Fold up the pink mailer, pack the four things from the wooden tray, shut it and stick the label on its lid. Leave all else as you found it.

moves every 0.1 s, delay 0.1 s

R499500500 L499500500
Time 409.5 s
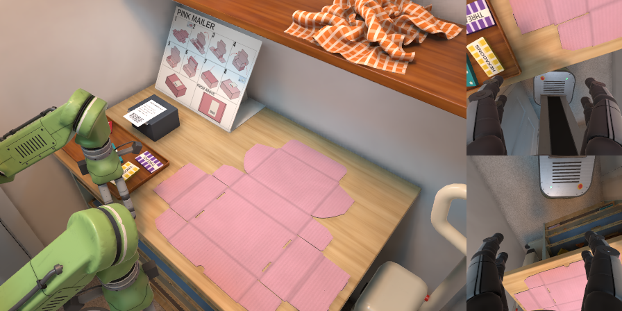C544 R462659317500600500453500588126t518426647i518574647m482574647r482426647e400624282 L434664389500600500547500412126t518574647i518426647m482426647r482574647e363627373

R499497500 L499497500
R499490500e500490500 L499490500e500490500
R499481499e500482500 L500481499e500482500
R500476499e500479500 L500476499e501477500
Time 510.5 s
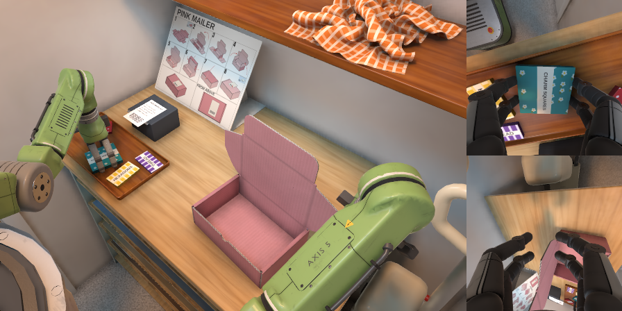C544 R562641351509589544431537437036t518474647i518526646m482526647r482474647e499618283 L407684441500600500447500585082t518550647i518452647m482452646r482550647e401627364

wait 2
L500485499
L502470498500501500500
L512462494500506500500
L526464487500513500500
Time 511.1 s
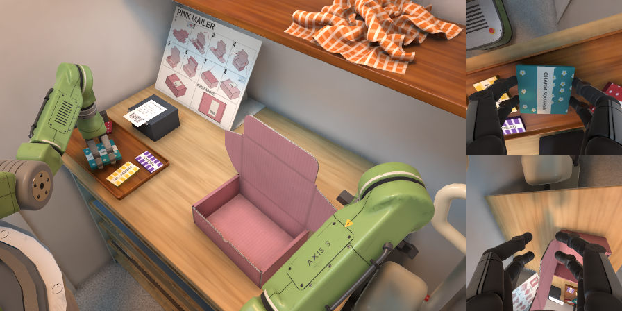C544 R562641351509590544431537437036t518474647i518526646m482526647r482474647e499618283 L408676441500600500449500586082t518550647i518452647m482452646r482550647e402625364

L539474481500519500500
L547485477499522500500
L551490476499524500500
L551491476500525500500
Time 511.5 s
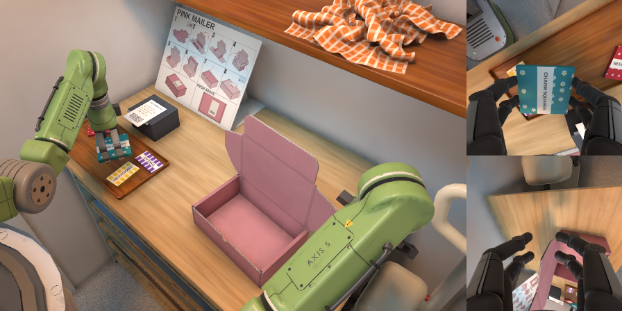C544 R562641351509590544431537437036t518474647i518526646m482526647r482474647e499618283 L425667433499600500475500597082t518550647i518452647m482452646r482550647e407622360

L550492476500525499500
L550492475499524499500
L550491475499524499500
L550491476500524499500
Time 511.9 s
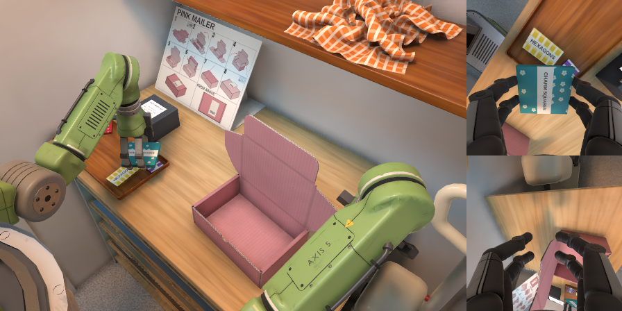C544 R562641351509590544431537437036t518474647i518526646m482526647r482474647e499618283 L447664423499600500512500599082t518550647i518452647m482452646r482549647e413620356

L551491476500524499500
L550491476500524499500
L549492474500523499500
L547494471500521499500
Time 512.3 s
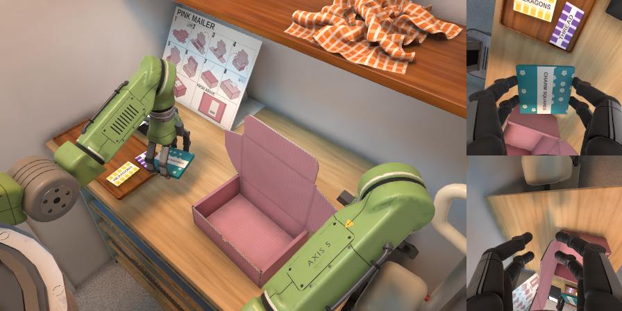C544 R562641351509590544431537437036t518474647i518526646m482526647r482474647e499618283 L469660413499600501546500589082t518550647i518452647m482452646r482550647e422617356

L544496466499514499500
L541497462499508499500
L539498460500506499500
L539499460500505499500
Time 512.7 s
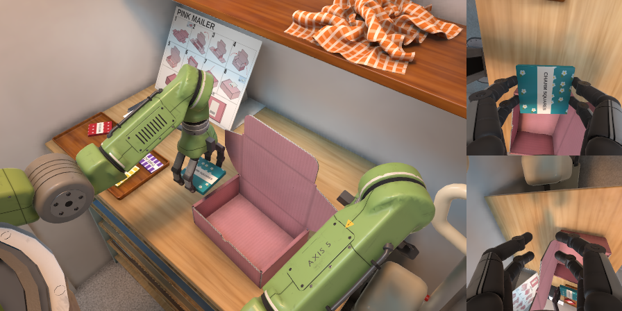C544 R562641351509590544431537437036t518474647i518526646m482526647r482474647e499618283 L489659398499600500563500578082t518550647i518452647m482452646r482550647e430616353

L539499460500505499500
L538499460500505499500
L538499460499505500500
L538501461499505500500
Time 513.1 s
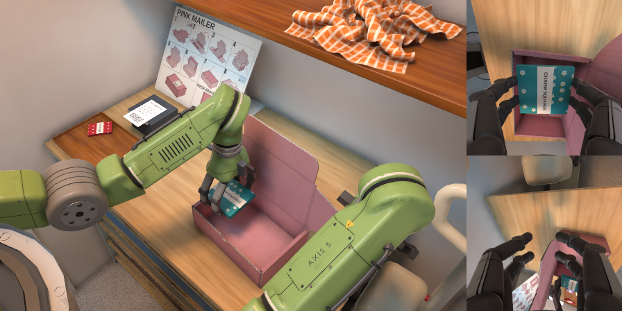C544 R562641351509590544431537437036t518474647i518526646m482526647r482474647e499618283 L506659381499600501569500573082t518550647i518452647m482452646r482549647e440615348

L536509463500505499500
L531520468500505498500
L520534481
L509544494
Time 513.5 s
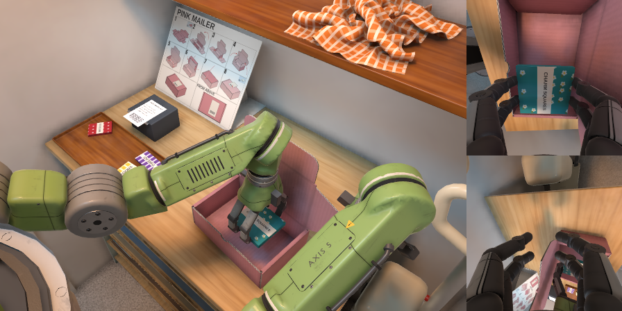C544 R562641351509589544431537437036t518474647i518526646m482526647r482474647e499618283 L521666366499600500574500567082t518550647i518452647m482452646r482549647e449615345

L502541501
L499531503
L498521503
L498515502
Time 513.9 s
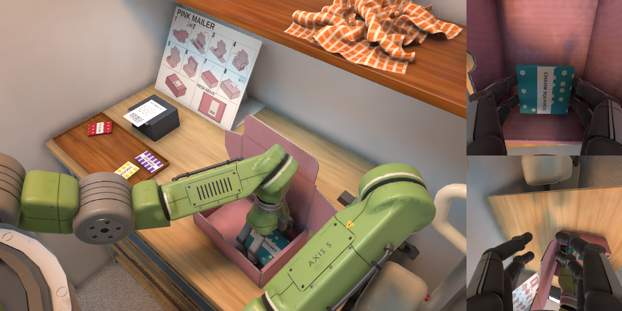C544 R562641351508589544431537437036t518474647i518526646m482526647r482474647e499618283 L523682366499600500574500567082t518550647i518452647m482452646r482549647e449619345

L499507501
hold
hold
hold
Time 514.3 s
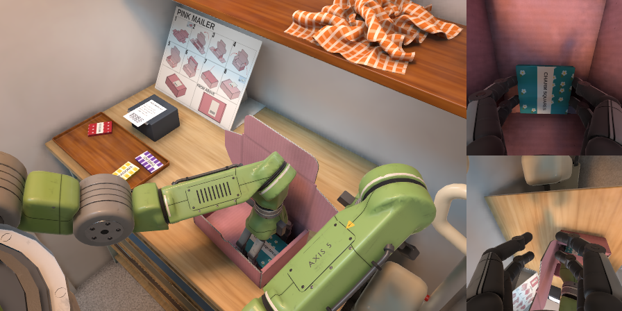C544 R562641351508589544431537437036t518474647i518526646m482526647r482474647e499618283 L523684366500600500574500567082t518550647i518452647m482452646r482549647e449619345

hold
L498499500
L497499501
hold
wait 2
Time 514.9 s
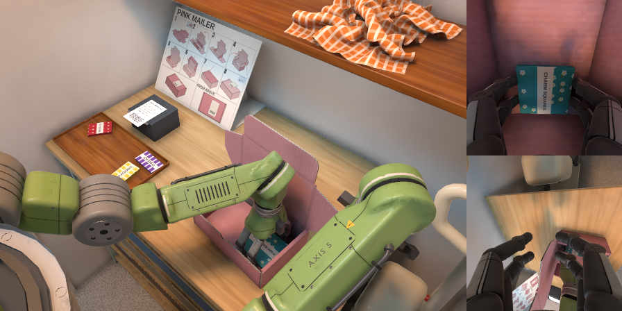C544 R562641351508589544431537437036t518474647i518526646m482526647r482474647e499618283 L523684366500600500574500567083t518550647i518451647m482451647r482550647e448620345

Lt500487500i500521499m500521499r500478499
Lt500499500i500502500m500502500r500498500
Lt500501500i500499500m500499500r500501500
Lt500501500i500499500m500499500r500501500
Lt500501500i500499500m500499500r500501500
Lt500502500i500499500m500499500r500501500
Lt500506500i500494500m500494500r500506500
Lt500505500i500494500r500506500
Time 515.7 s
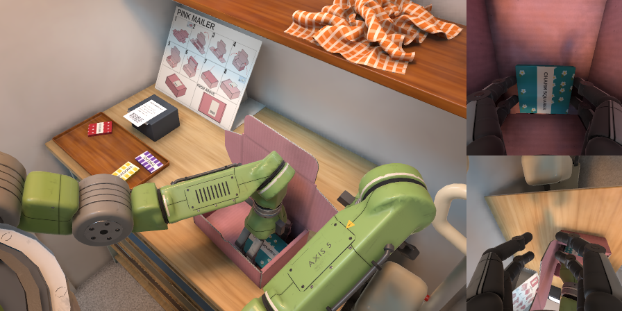C544 R562641351508589544431537437036t518474647i518526646m482526647r482474647e499618283 L523684366500600500574500567092t518555647i518447647m482447647r482554647e448620345

Lt500502500i500496500m500496500r500503500
Lm500499500
L498490500r500499500
L498470500r500499500
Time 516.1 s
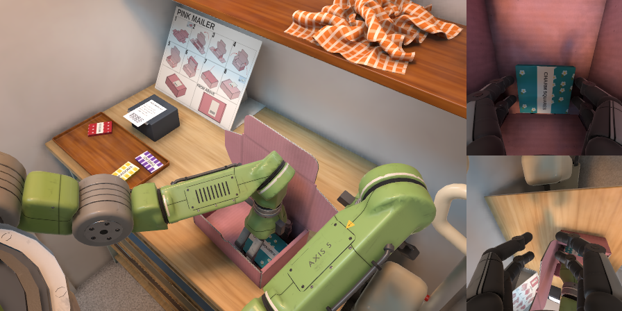C544 R562641351508589544431537437036t518474647i518526646m482526647r482474647e499618283 L523683366500600500574500567097t518557647i518443647m482443647r482557647e448619345

L499464500
L499478500
L499494500500500501500
L499499500
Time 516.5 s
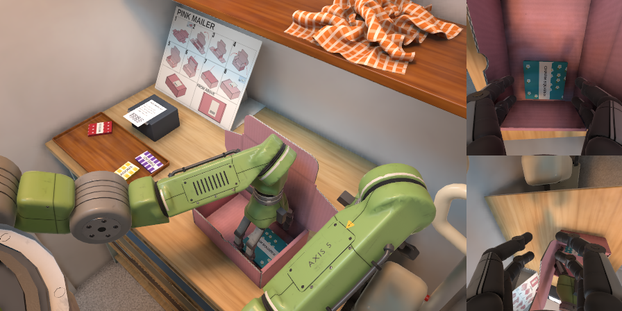C544 R562641351508589544431537437036t518474647i518526646m482526647r482474647e499618283 L523674366500600500574500567097t518557647i518443647m482443647r482557647e448617345

hold
L497489500t500495500i500505500m500505500r500495500
L494467500t500489500i500511500m500511500r500489500
L486458507500498500500t500489500i500512500m500512500r500488500
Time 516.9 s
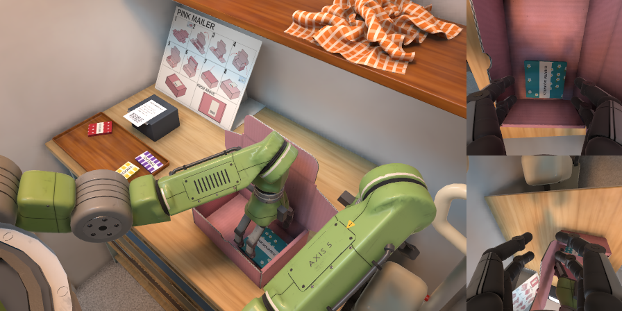C544 R562641351508589544431537437036t518474647i518526646m482526647r482474647e499618283 L522667366500600500574500567088t518552647i518448647m482448647r482552647e448616345

L473470521500494500500t500492500i500505500m500505500r500495500
L463485533500490501500t500496500i500505500m500505500r500495500
L459494539500489501500t500506500i500504500m500504500r500496500
L459499541500489501500t500498500i500516499m500516499r500484499
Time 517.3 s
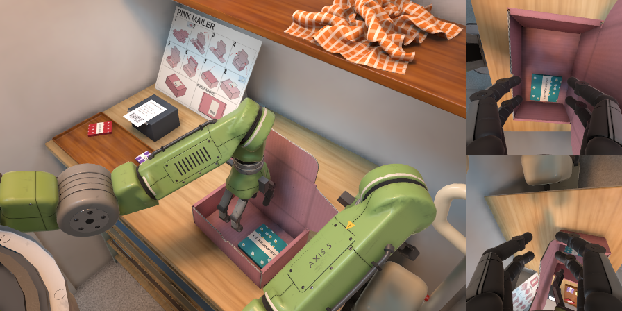C544 R562641351508589544431537437036t518474647i518526646m482526647r482474647e499618283 L508659378501600501565499576073t518546647i518456647m482456647r482544647e439616348

L459500540500489501500t500500499i500501500m500501500r500499500
Re501501501 L459500540500489501500t500496499r500502500e479499511
L459500540500490501500t500498499
L459500540500489501500t500498500
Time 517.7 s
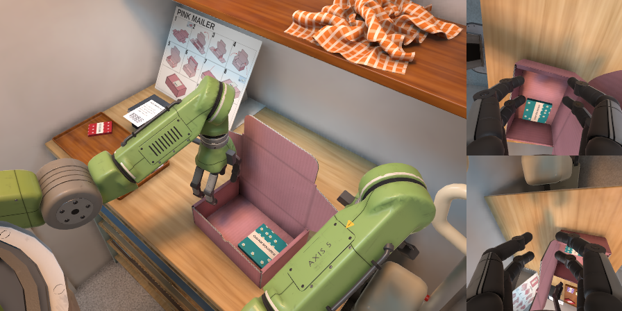C544 R562641351508589544431537437036t518474647i518526646m482526647r482474647e499618283 L491659396500600500552500585069t518544646i518458647m482458647r482542646e430617353

L458500540500489501500
L458500538500489500500
L457501537501488500500
L456501536501488501500
